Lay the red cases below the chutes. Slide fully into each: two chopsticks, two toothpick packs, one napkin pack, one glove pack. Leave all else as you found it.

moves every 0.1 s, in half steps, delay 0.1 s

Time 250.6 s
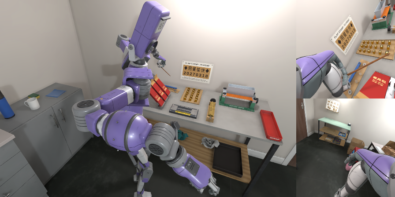C532 R539623326515597521582499442088t515495624i524598626m506598625r490540566e445584364 L530642627494600500417496444000t518463606i519449608m506455563r490457556e445569590

L408442526520456518500e466456458
L410462526520462520500e478468466
L412482528518468524500
L412500528518472526500
L418506528516476526500
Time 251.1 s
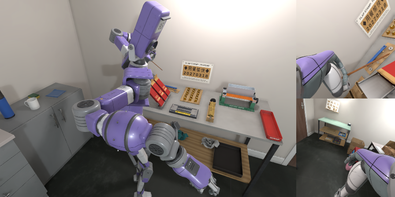C532 R539623326515597521582500442088t515495624i524598626m506598625r490540566e445584364 L506629634477597513443498418000t518463606i519449608m506455563r490457556e437557579

L434508522512482522500
L452506516510486516500
L474504508506492508500
hold
hold
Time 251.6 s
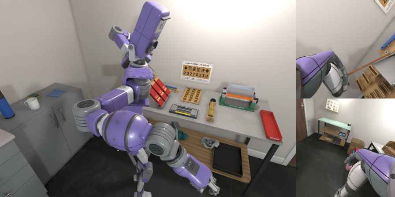C532 R539623326515597521582499442088t515495624i524598626m506598625r490540566e445584364 L487629640457588519459499409000t518463606i519449608m506455563r490457556e437553577

hold
hold
Li501507495
L500502500
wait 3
L508520496504500506500
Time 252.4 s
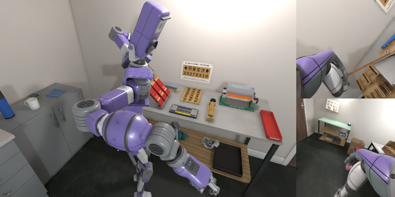C532 R539623326515597521582499442088t515495624i524598626m506598625r490540566e445584364 L487630640457588518459499409000t518463606i519449608m506455563r490457556e437554577

L516540490506498510500t499495499
L524544488506498510500
L526536488506498510500
L526530488506498508500
L524526490504500506500
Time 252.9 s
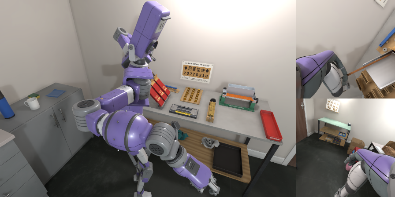C532 R539623326515597521582500442088t515495624i524598626m506598625r490540566e445584364 L491638638450584522461500408000t517463606i519449608m506455563r490457556e444557584

L514516494
L504506498500500502500
hold
hold
hold
hold
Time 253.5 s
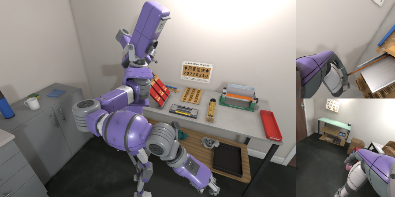C532 R539623326515597521582499442088t515495624i524598626m506598625r490540566e445584364 L494642636447582523461501408000t517463606i519449608m506455563r490457556e449560588

Lt500498499i501504497
Lt500500499i500501500
Lt500501500i500499500
Lt500502500i500498500
Lt500503500i500497500
Lt500504500i499494500m500500502r500501501
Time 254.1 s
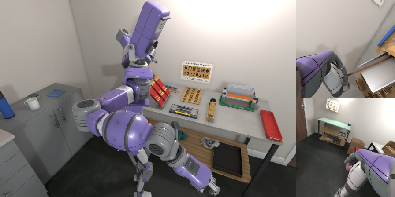C532 R539623326515597521582499442088t515495624i524598626m506598625r490540566e445584364 L494642636447582523461501408000t517464606i519448608m506455563r490457556e449560588

Lt501505501i499491500m500501506r500501505
Lt501502500i499493500m500502507r500502506
Lt500499500m500501507r500502506
Lm500500505r500501505
Lt500499500
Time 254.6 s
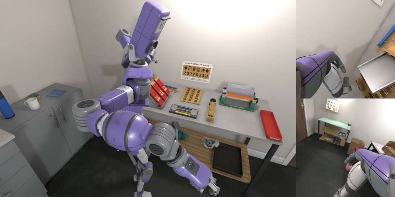C532 R539623326515597521582499442088t515495624i524598626m506598625r490540566e445584364 L494642636447582523461501408006t518469606i518438608m506457571r490460562e449560588

Lm500499502r500500502
hold
hold
L500478500t500506501i499495499
L496458500498502500500t499511500i498489499
L492446494494510500500t497514501i498485500
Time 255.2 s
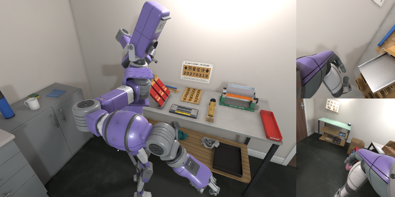C532 R539623326515597521582499442088t515495624i524598626m506598625r490540566e445584364 L494640636447582523461500408007t517469607i518437608m506456574r490460566e448559587

L492446486488520500500t498511502i498488502e456474458
L490462476480534498500t499508501
L490480466474544498500
L490486462470550498500e440500448
L490488460468552498500e432538462
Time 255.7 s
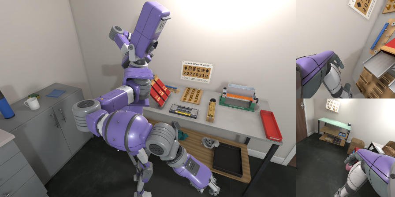C532 R539623326515597521582499442088t515495624i524598626m506598625r490540566e445584364 L492629631453585523440489421032t515485608i515421609m506456574r490460566e437552575

L490488462468552498500e432568476
L490490464470550498500e442584490
L492492466472546498500e462578498
L494492470474542500500e480550500
L496494478480532500500
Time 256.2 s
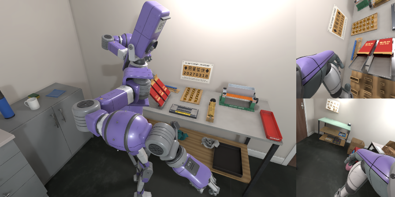C532 R539623326515597521582499442088t515495624i524598626m506598625r490540566e445584364 L490626621466592518411474463032t515486608i515421609m506456574r490460566e421569569

L496496486488520500500
L498498494494510500500
L498500498
hold
hold
